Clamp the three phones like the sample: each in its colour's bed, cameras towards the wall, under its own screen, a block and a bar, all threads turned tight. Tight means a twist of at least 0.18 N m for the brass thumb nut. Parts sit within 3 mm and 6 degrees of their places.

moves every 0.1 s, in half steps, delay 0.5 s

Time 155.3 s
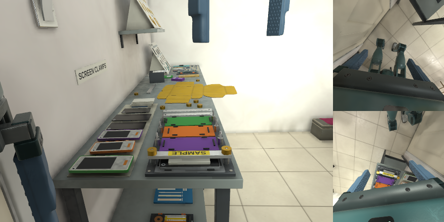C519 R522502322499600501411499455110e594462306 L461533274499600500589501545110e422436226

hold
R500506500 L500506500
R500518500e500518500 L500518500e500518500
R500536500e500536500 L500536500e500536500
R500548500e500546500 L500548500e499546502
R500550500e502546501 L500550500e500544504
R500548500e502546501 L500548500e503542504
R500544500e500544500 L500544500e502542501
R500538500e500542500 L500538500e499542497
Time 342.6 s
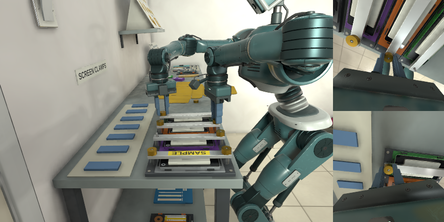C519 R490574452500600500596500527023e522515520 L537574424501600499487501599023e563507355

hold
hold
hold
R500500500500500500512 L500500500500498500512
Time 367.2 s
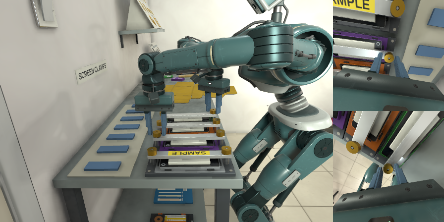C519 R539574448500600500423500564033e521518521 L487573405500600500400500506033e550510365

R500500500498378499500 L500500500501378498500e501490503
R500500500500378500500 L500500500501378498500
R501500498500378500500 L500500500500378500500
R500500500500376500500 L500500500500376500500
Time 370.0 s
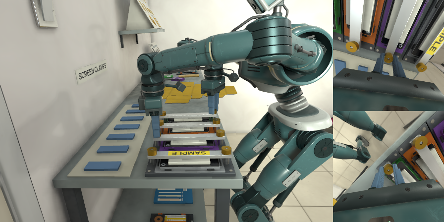C519 R539574448500600500425500433025e521520521 L487573404500600500480500402023e549508365

R500500504502622501500 L502500501499622502500e501506498
R500500504502624501500 L502500501499622502500
R501500503503622499500 L502500501499622502500
R501500503503622499500 L502500501499624502500
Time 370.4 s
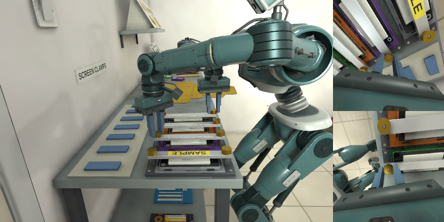C519 R538574448500600499401500516025e521519521 L487573404500600500412500453023e550509365

R501500503502622501500 L502500501500624500500e501504498
R501500503502624501500 L502500501500624500500
R501500503502622501500 L502500501499622502500
R501500503503622499500e501498498 L502500501499622502500e501504498
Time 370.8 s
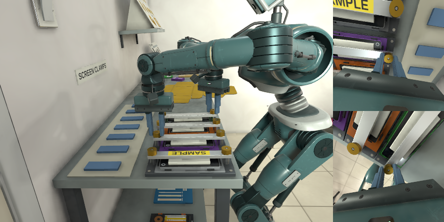C519 R538574448500600499450501586025e521518521 L487573404500600500408500539023e550511364

R502500501503614499500 L502500501500614500500
R502500501502574501500 L502500501500574500500
R502500501500528500500 L502500501500528500500
hold
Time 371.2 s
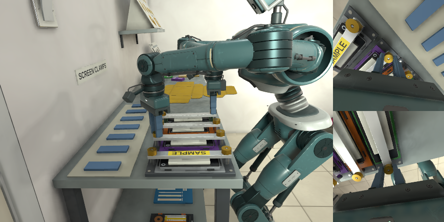C519 R538574448500600499535501594025e521516521 L487573404500600500473500596023e550512364

hold
R502500501500452500510 L502500501500450500510
R502500501501402498509 L502500501501402498500
R502500501501378498500 L502500501501378498500e502490501
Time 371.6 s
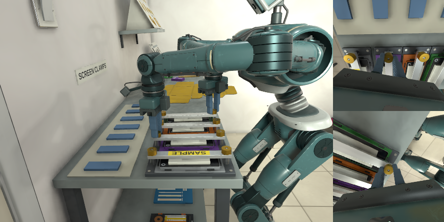C519 R538574448500600500585500553025e521515521 L487573404500600500536500593023e550513364

R502500501501378498500 L500500500501378498500
R502500501500376500500 L501498503500376500500
R504500502499376497500 L500498500500378500500
R504500502501376498500 L500498500501378498500e502488501
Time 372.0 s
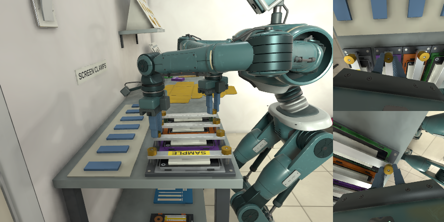C519 R538574448500600500571500570025e521516521 L487573405500600500515500599029e550513364

R500500500500378500500 L500500500501378498500
R498500499498376499500 L500500500501378498500
R500500500499378497500 L500500500500378500500
R500500500500378500500 L500500500500376500500
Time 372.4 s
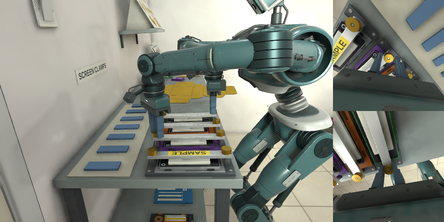C519 R538574448500600500491500600028e521518521 L487573405500600500432500574033e550511364

R500500500500378500500 L500500500501378498500e501488503
R500500500498376499500 L500500500501378498500
R498500499498378499500 L500500500501378498500
R500500500500378500500 L500500500501376498500
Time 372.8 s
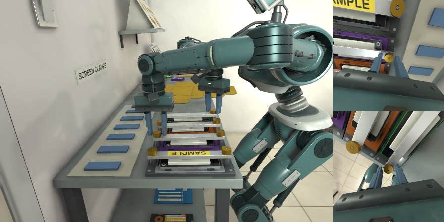C519 R539574448500600500423500564034e521519521 L487573405500600500400500506033e550510365

R500500500500378500500 L500500500501378498500
R500500500500376500500 L500500500498378499500e500486504
R500500500501376498500 L500500500498378499500
R500500500501378498500 L500500500500378500500
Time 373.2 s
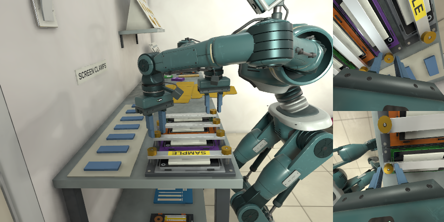C519 R539574448500600500404500470034e521520521 L487573405500600500441500419033e550508365

R500500500499378497500 L500500500501376498500
R500500500498378499500 L500500500501376498500e500488504
R500500500500378500500 L500500500501378498500
R500500500500378500500 L500500500500380500500
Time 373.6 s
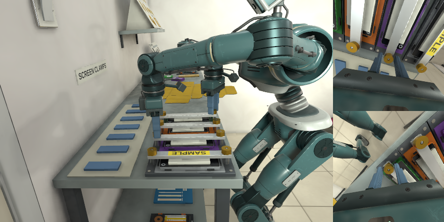C519 R538574448499600500463500407034e521521521 L487573405500600499525500403033e550506366

R500500500500376500500 L500500500501376498500e499486506
R500500500498378499500 L500500500501378498500
R500500500498394499480 L500500500500394500480
R500500500500476500500 L500500500500476500500
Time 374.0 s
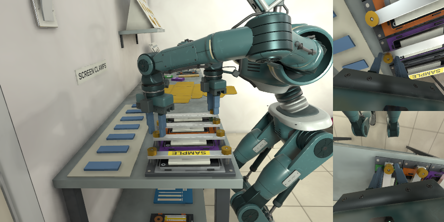C519 R538574448500600500548500412034e521522521 L487573405500600500591500458033e550504366

R500500500502566501500 L500500500500566500500
R500500500502612501500 L502500501500614500500
R500500500500622500500 L504500502500624500500e499508497
R500500500500624500500 L503500504499624502500
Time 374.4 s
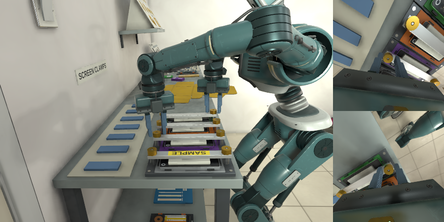C519 R539574448500600500598500481032e521522521 L487573405500600500590500543033e550501367

R500500500502624501500 L503500504499626502500
R497500501502622501500 L504500502500626500500
R497500501502622501500 L504500502500626500500
R499500502502624501500 L504500502500626500500e502506496
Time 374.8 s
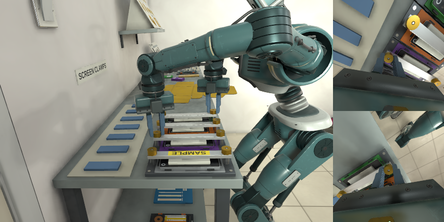C519 R539574448500600500581500441024e521522521 L487573404500600500600500502023e550503367

R499500502502622501500 L504500502500624500500
R498500504502624501500 L504500502500624500500
R498500504504624502500 L504500502500624500500
R498500504504622502500e501500498 L504500502500624500500e502506496
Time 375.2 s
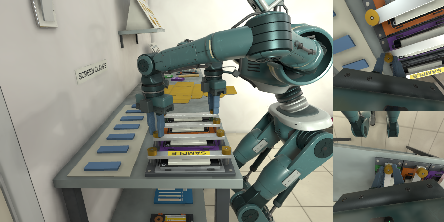C519 R539574448501600499505499400024e521521521 L487573404500600500564500423023e550506366

R498500504502622501500 L504500500499626502500
R500500504502622501500 L504500500499626502500
R500500504502622501500 L504500500500624500500
R500500504503622499500 L504500500498624499500e500502500
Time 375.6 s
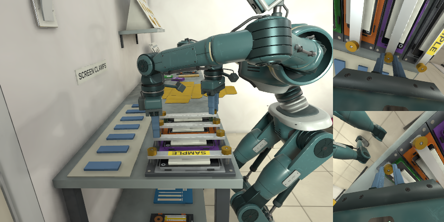C519 R539574448500600499425499433023e521520521 L487573404500600500482500402023e549508365

R500500504503622499500 L503500499499624502500
R500500504503622499500 L502500501499626502500
R503500504502624501500 L502500501499626502500
R503500504502624501500 L502500501499626502500
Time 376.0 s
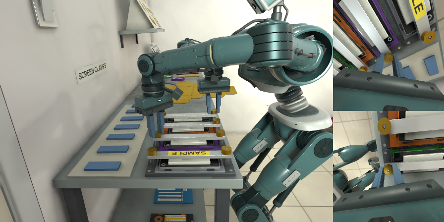C519 R538574448500600499401500515023e521520521 L487573405499600500412500452023e550510365

R503500504503622499500 L502500501499624502500e501504498
R503500504503622499500 L502500501499624502500
R503500504503622499500 L502500501499622502500
R502500501503622499500 L502500501500622500500
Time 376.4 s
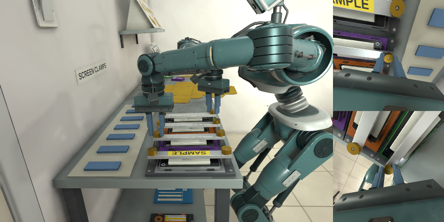C519 R538574448500600499449501586023e521519521 L487574405500600500408500538023e550511364

R502500501503614499500 L502500501500616500500e500502500
R502500501503574499500 L502500501500574500500
L502500501500528500500
hold
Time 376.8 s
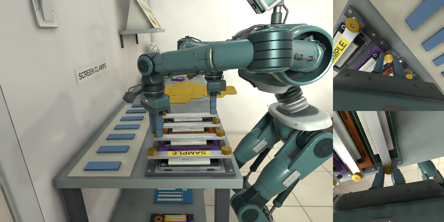C519 R538574448500600499524501597023e521517521 L487574404500600500461500592023e550512364

R502500501500500500500 L501500503500500500500
hold
hold
R502500501500450500510 L502500501500450500510
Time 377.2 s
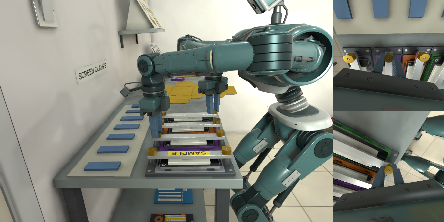C519 R538574448500600500584500555024e521516521 L487574404500600500534500594023e550512364

R502500501501400498500 L502500501500400500500
R502500501501378498500 L502500501500378500500
R498498499498378499500 L500500500501378498500e502488501
R498498499498376499500 L500500500501376498500
R500500500498378499500 L500498500501376498500
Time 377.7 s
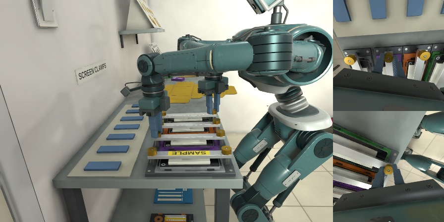C519 R538574448500600500583500556023e521516521 L487574404500600500534500594023e550513364

R500502500500378500500 L500500500500376500500
R500500500500376500500 L498500499500376500500
R500500500500376500500 L500500500501376498500e502490501
R500500500498378499500 L500500500501378498500
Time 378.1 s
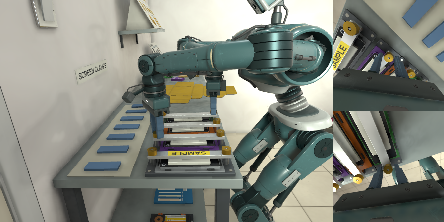C519 R539574448500600500500500600033e521518521 L487574405500600500440500580033e550511364

R500500500498378499500 L500500500501378498500
R500500500500376500500 L500500500500376500500
R500500500500376500500 L500500500500376500500e501488503
R500500500501376498500 L500500500501376498500
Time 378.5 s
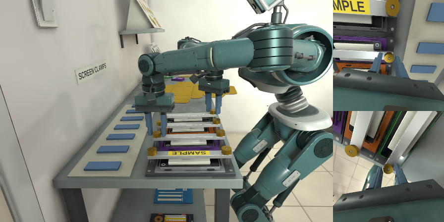C519 R539574448500600500422500562033e521519521 L487574405500600500400500503033e550510364

R498500499499376497500 L500500500501376498500
R500500500498376499500 L500500500501376498500
R500500500498376499500 L500500500501376498500e500486504
R500500500500376500500 L500500500499378497500
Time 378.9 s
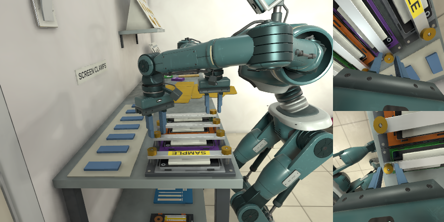C519 R539574448500600500402500478033e521520521 L487574405500600500435500424033e550508365

R500500500500376500500 L500498500498376499500
R500500500500392500480 L500500500500392500480
R500500500500472500500 L500500500500470500500
R500500500500558500500 L500500500500556500500
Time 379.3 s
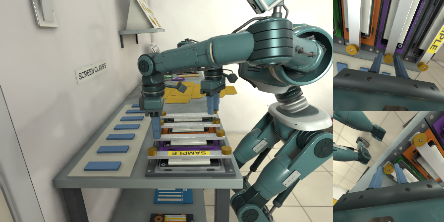C519 R539574448500600500446500416033e521521521 L487574404500600500507500400033e550507365

R501500503502604501500 L501500498500600500500
R499500502502614501500 L500500500500610500500e501504498
R499500502500614500500 L500500500499610502500
R499500502500614500500 L500500500499610502500
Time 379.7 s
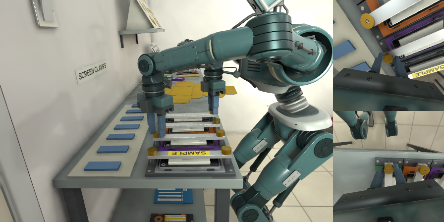C519 R538574448500600500518500402026e521521521 L487573405500600500573500432025e550505366

R501500503502614501500 L500500500499610502500
R501500503502614501500 L501500503500608500500
R501500503502614501500 L501500503500610500500e500502500
R501500503500614500500 L501500503499610502500
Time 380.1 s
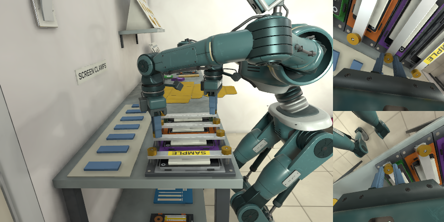C519 R538574448500600500444500417025e521521521 L487574404500600500507500400025e550507366

R501500503500612500500 L501500503499610502500
R501500503502612501500 L501500503500610500500
R501500503502614501500 L503500504500610500500
R501500503502612501500 L503500504502610501500e501502498
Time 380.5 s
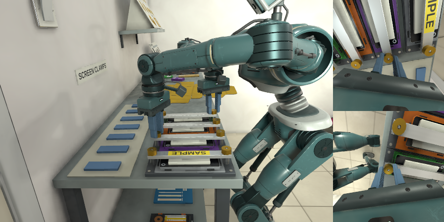C519 R538574448500600500401500485025e521520521 L487574404500600500434500425025e550508365

R501500503502612501500e500500500 L503500504500608500500
R501500503502608501500 L503500504500604500500
R501500503502582501500 L503500504500580500500
R501500503502552501500 L504500505500552500500
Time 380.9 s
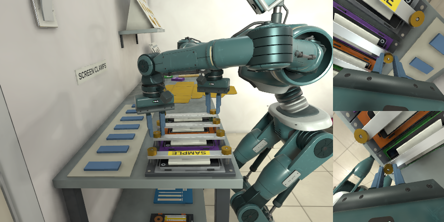C519 R538574448500600500422500563025e521519521 L487574404500600499400500495025e550510364

R501500503502538501500 L504500505500538500500
R501500503503534499500 L504500502501536498500
R501500503501532498500 L502500501501534498500
R501500503500534500500 L502500501500534500500
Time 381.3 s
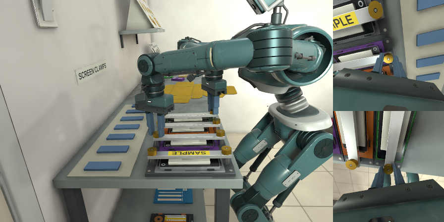C519 R538574448500600500483500599025e521518521 L487574404499600500421500561025e550511364

R501500503502534501500 L500500500500534500500
R501500503502534501500 L500500500500532500500
R501500503502534501500 L500500500500534500500e499492502
R501500503501532498500 L500500500499534502500
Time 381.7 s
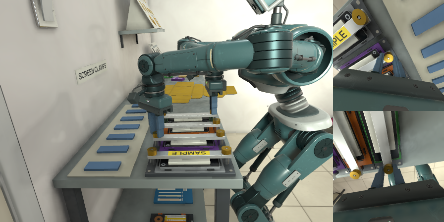C519 R538574448500600500506500600025e521518521 L487574405500600500437500578024e550512364

R501500503501524498500 L500500500499526502500
R501500503502516501500 L500500500500518500500
R500500500500494500500 L500500500500496500500
hold
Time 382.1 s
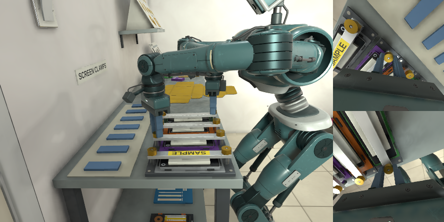C519 R538574448500600500534500594025e521517521 L487574405500600500461500592023e550512364

hold
hold
hold
R500500500500450500510
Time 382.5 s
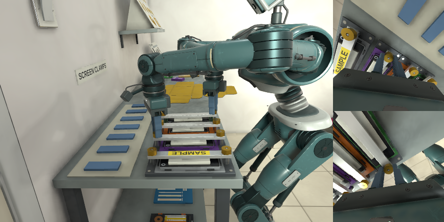C519 R538574448500600500545500589025e521517521 L487574404500600500472500596023e550511364

R499498502500400500508
R500498500500378500500
R500500500498388499481
hold
R499500502500498500500
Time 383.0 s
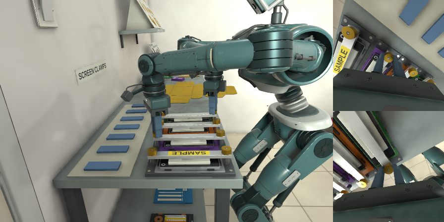C519 R538574448500600500529500596026e521517521 L487574405500600500469500595023e550511364

R500500500502528501500
R500500500500536500500
R500500500500536500500
R499500502500534500500
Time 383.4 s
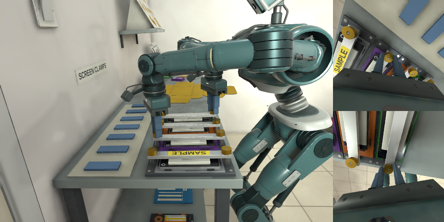C519 R538574448501600499459501591025e521518521 L487574405500600500469500595023e550511364

R499500502500534500500
R499500502500534500500
R499500502500534500500
R499500502500534500500
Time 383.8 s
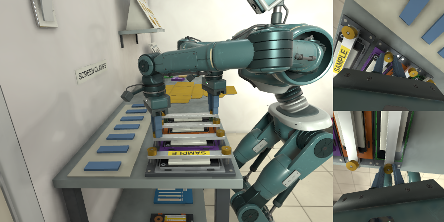C519 R539574448500600500481500598024e521518521 L487574405500600500469500595023e550511364

R499500502500536500500
R499500502502534501500
R499500502502526501500
R500500500500496500500 L500500500500500500500
